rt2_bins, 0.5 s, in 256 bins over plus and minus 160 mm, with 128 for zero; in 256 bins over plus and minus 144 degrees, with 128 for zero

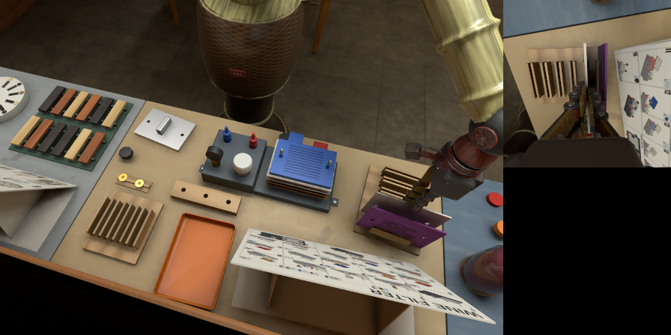R 628 534 151, 0 1 -100, 99 -15 0, 3. Base. Camera 983 227 785, -49 -10 -87, -23 97 2

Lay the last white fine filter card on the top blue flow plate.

0 126 118 164 133 128 129 255 128 128 128
